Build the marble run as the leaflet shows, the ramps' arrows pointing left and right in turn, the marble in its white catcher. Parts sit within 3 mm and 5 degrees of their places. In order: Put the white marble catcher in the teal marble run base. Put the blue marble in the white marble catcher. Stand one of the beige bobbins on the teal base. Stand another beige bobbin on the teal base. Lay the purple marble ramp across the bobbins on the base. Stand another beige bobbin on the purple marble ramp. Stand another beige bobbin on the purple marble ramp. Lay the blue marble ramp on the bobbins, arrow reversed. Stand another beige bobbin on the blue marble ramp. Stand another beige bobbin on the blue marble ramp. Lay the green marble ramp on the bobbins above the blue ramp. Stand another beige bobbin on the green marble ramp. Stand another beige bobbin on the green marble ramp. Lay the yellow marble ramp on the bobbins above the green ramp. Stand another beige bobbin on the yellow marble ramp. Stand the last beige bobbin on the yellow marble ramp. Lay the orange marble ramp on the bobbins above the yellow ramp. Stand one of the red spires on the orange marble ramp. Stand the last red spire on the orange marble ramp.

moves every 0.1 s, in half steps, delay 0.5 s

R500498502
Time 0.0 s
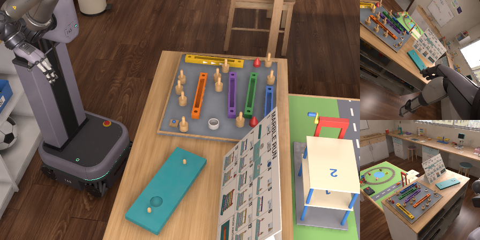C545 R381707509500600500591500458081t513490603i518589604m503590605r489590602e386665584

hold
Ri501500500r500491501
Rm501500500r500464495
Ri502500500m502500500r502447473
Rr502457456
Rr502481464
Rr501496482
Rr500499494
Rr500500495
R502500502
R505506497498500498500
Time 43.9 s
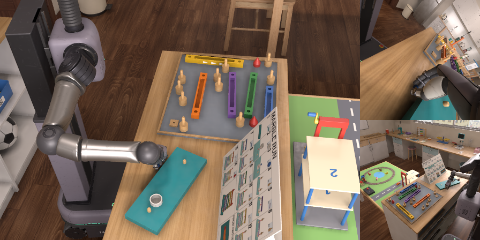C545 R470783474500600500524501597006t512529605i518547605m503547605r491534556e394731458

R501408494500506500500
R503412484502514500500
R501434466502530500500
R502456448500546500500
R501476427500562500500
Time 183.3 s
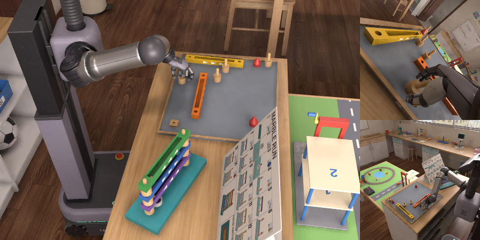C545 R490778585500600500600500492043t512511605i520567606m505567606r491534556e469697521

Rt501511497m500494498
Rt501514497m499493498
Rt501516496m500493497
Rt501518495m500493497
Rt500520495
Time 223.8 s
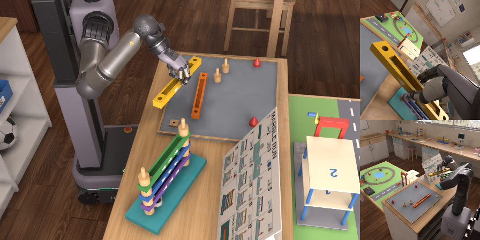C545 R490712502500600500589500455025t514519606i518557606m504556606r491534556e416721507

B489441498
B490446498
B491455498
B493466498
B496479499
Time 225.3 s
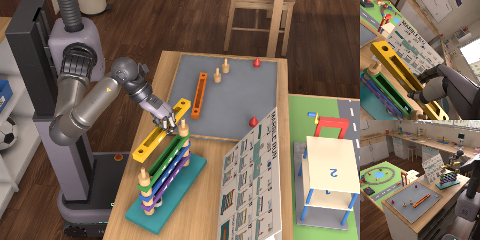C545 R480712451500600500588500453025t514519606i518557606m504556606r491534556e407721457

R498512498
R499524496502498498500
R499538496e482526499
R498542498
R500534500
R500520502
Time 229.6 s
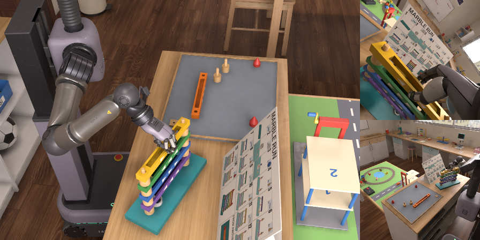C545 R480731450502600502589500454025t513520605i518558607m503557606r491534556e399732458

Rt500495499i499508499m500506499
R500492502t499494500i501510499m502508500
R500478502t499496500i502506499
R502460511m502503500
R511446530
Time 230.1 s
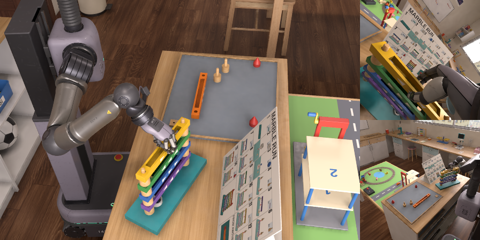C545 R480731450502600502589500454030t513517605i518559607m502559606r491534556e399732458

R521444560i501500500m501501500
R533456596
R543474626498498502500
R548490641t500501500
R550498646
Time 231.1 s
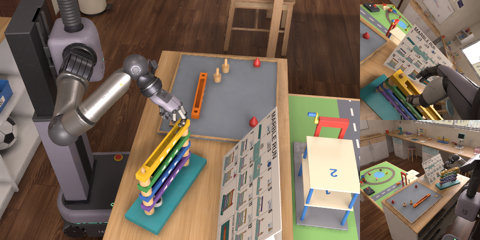C545 R488720473501600501589500455044t513511605i520568605m505567606r491534556e410715457

R550524646500498500500e593432567
R550528644e595444576
R548534643e596454586
R548538643500498500500e592462596
R546542643e589474603
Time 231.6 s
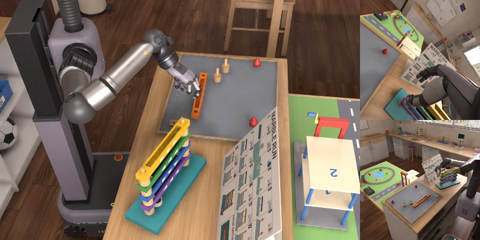C545 R499722505500600500590500456043t513512605i520568605m505567606r491534556e426696466

R546546641500498500500e584486611
R545552639e579498616
R545554637500498500500e572508619
R545556637e565518624
R545556635500496498500e557528627
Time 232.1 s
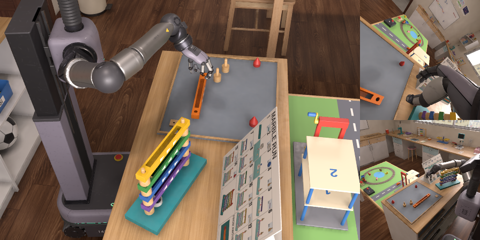C545 R510729535500600500590500457043t513512605i520568605m505567606r491534556e447686485

R542558628e547538625
R537562613500498498500e535544613
R526562589e526544593
R517562557e519540562
R509554532
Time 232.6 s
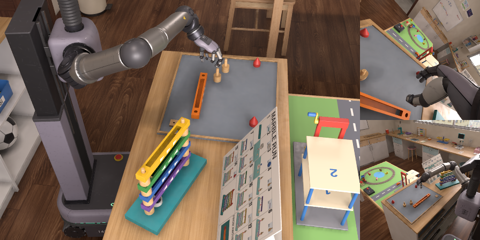C545 R520741565499600500590501457043t513512605i520568605m505567606r491534556e463688512

R504538513
R499522504
hold
hold
hold
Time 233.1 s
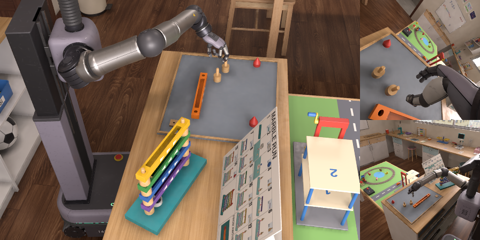C545 R527754586499600500591500458043t513512605i520568605m505567606r491534556e469697530

hold
hold
hold
R498498500
hold
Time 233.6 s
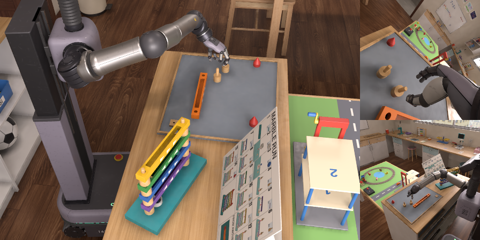C545 R527758586500600500591500459043t513512605i520568605m505567606r491534556e469698531

hold
R498514502
R499530504
R501550504
R501562504
R500568502e509538508
R498568502e509540508
R498556502
R498542500
R498524500
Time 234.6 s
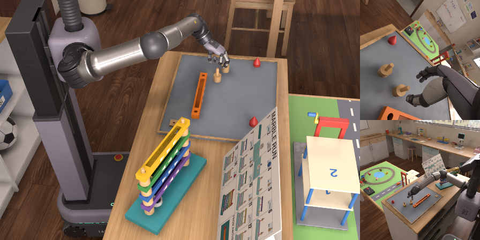C545 R527764587500600500591500459043t513512605i520568605m505567606r491534556e470701532

R498510500
hold
hold
Rt501507500i498494500m498494500
Rt501511500i498492501m498491500
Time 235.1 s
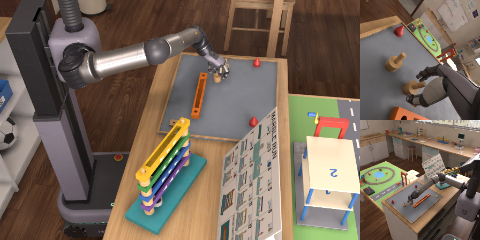C545 R527777587500600500591500459043t513512605i520568605m505567606r491534556e471707534

Rt501510500i499492500m499491500
Ri499492500m500493500
Rt501505500i499492499
Rt501507499i499491499m500495499
Rt501511498m500495498
Rt501514497m500494498
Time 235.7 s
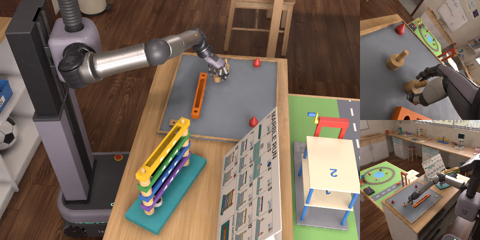C545 R527778587500600500591500459030t513519605i518562606m503561606r491534556e471707534

Rt501515496m501494497
Rt501515496
hold
hold
R500482502
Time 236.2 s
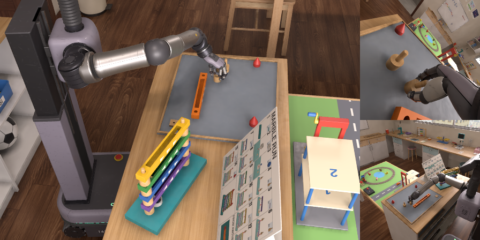C545 R527778587500600500591500459025t514519605i517559606m503556605r491534556e471707534

R500464502
R500434502
R496414497e492460487
R490406488e490454474
R480412473e487452457
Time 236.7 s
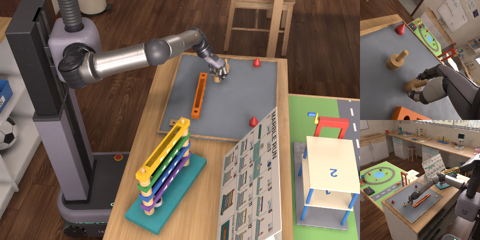C545 R527777587500600500591500459025t514520605i518559606m504556605r491534556e471707534

R463422441500498500500e481446426
R445430412e472444396
R429442387e460448372
R421450376500498500500e447458364
R417456371e433468360
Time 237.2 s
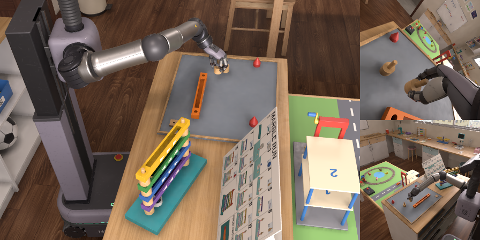C545 R527763586500600500591500459025t514520605i518559606m504556605r491534556e469698529

R418458369498498502500e423480362
R418458367e412494364
R420458368498498502500e400510367
R422460366e389526371
R424460366500498502500e381546380
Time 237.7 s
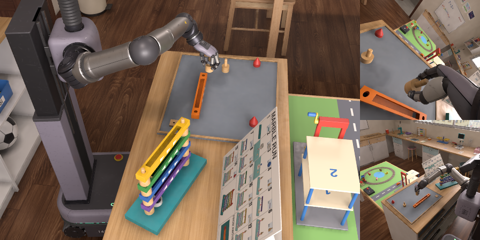C545 R514749565501600500592500460025t514520605i518559606m504556605r491534556e460688503

R429460363
R435458362500498502500
R439458361
R443460359
R448460358498498502500
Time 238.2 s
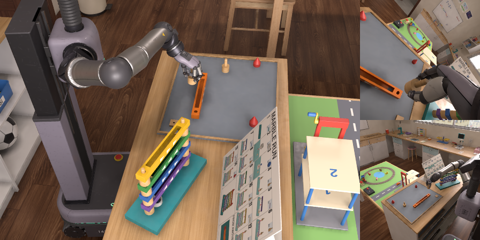C545 R498740536501600500592499461025t514520605i518559606m504556605r491534556e438691475

R452460355
R457460353498498502500
R459460352500498502500e445574499
R463458348e455556501
R468458347498498502500e465532503
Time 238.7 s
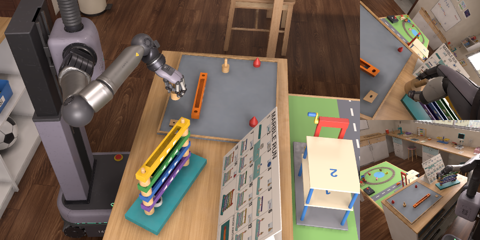C545 R484731505500600500593500462025t514520605i518559606m504556605r491534556e413712458

R470458347e475516502
R472458348
R473460350
R474462356500498500500
R476468373
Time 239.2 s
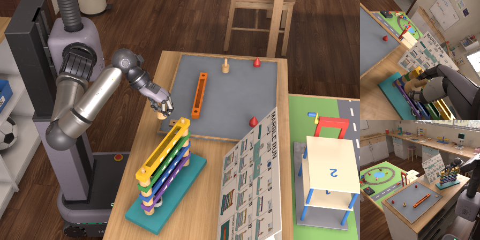C545 R475722473500600501593500464025t514520605i518559606m504556605r491534556e401728457

R481476392
R485486417
R491496442
R493510467
R498518486
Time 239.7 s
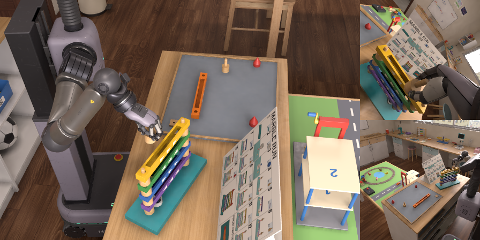C545 R469713441500600501594500465025t514520605i518559606m504556605r491534556e401726457

R499518496
hold
hold
hold
R502498502
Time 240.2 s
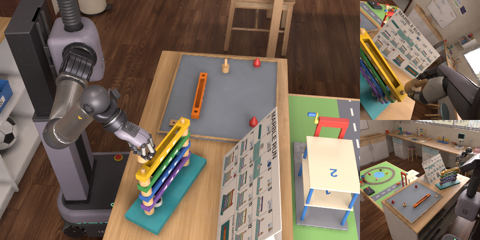C545 R467712426500600501594500466025t514520605i518559606m504556605r491534556e401724457

R502500502
R498510500502500498500
R496522499507500497500
R496524499
R498520500504500499500
hold
R500504502
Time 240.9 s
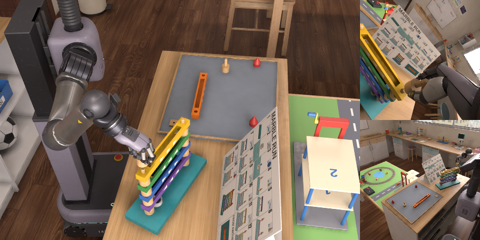C545 R467715426500600500594500466025t514520605i518559606m504556605r491534556e401725457

hold
hold
hold
hold
hold
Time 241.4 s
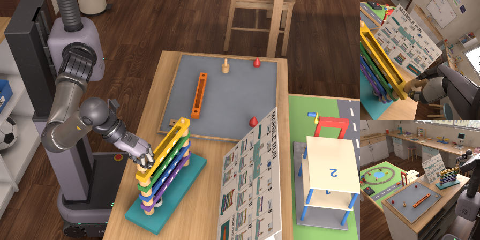C545 R466719425501600503594500466025t514520605i518559606m504556605r491534556e399728457

R501498504
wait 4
R502500502
R500504502
R500508502
R500510502
R499512504
R501512504
R502512502
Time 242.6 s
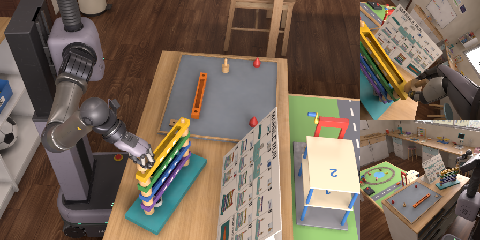C545 R466719425501600503594500466025t514520605i518559606m504556605r491534556e399728457

R502512502
R500514502
R500512502
hold
hold
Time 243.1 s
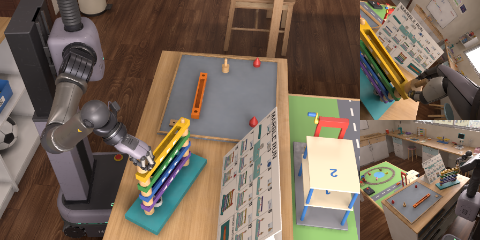C545 R466722426501600503594500466025t514520605i518559606m504556605r491534556e398730458

R502498502
hold
hold
hold
hold
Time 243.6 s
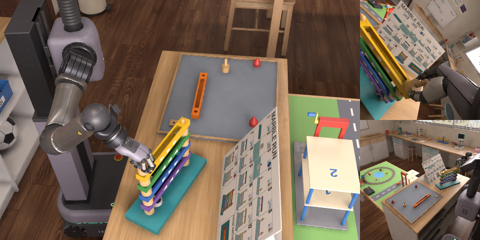C545 R466724426502600503594500466025t514520605i518559606m504556605r491534556e397731458

hold
Rt499502500i500494499m500500501
Rt500501500i500498500m500499500
Rt500499500i500501500m500501500
Rt501499500i499503500m500502500
Rt501498500i499504500m500503500
R500496502t500497500i499505500m500504500
R500482502t499493499i501508499m501509499
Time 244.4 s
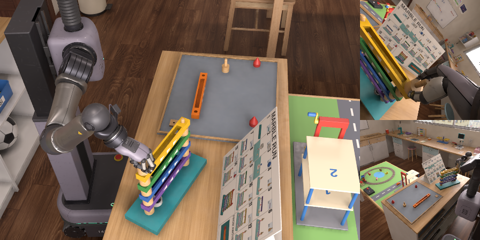C545 R466724426501600503594500466027t514519605i518559606m504556606r491534556e397731458

R500462502i502505499m501507500
R501438504t499496499m501505500
R504424513500498500500t499499500i502500500
R510434540i501499500
R517454572500496500500
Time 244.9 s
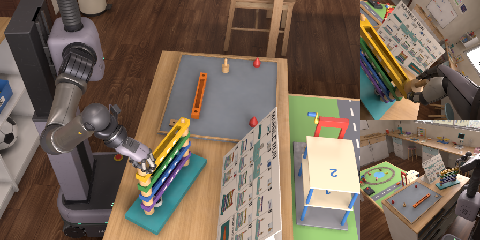C545 R466723425501600504594500466036t514515605i517566606m504562605r491534556e397730458

R523486607500492500500
R530512632500490500500
R531530647500490502500
R532538653500490500500
R534540653500490500500
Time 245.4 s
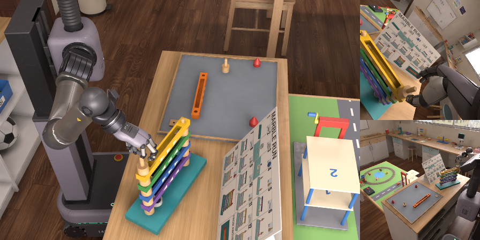C545 R467710431502600504594500467043t513511605i519567606m505567605r491534556e402723457

R534540653500488500500
R534540653502488500500
R536542654502488500500
R539542652502490500500
R542542653500490500500
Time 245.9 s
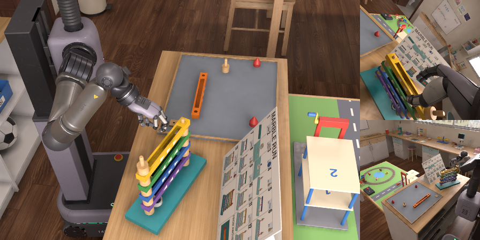C545 R474715461501600502596500473043t513511605i519567606m505567605r491534556e401726457

R547540651500490500500
R549540650500488500500
R553540648500488500500
R556542647502490500500
R560542647502490500500
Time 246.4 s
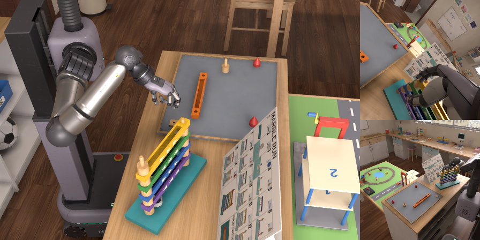C545 R482724493500600502598500481043t513511605i519567606m505567605r491534556e407718457

R564540644500490500500
R566540642500488498500e617444590
R568540643500488498500e616460599
R573540641500488498500e611476607
R575540640500490498500e603484618
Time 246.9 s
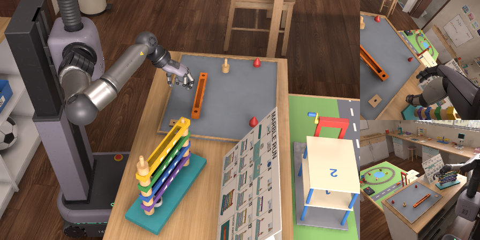C545 R493733524500600502599501489043t513511605i519567606m505567605r491534556e427700464

R579540638500490498500e594498622
R580540636500490498500e583510627
R582540637500488498500e572520631
R582540637500488498500e563532636
R580540634500488498500e551542638
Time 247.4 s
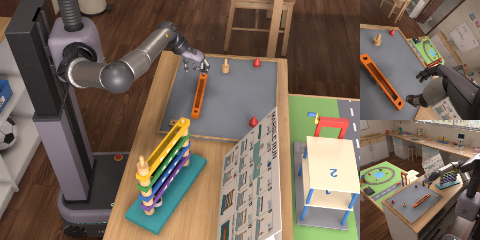C545 R508742554499600501600501497043t513511605i519567606m505567605r491534556e451690486

R579540630500490498500e539552638
R569540614500492498500e526554630
R558542596500492498500e516558614
R540544569
R525544545
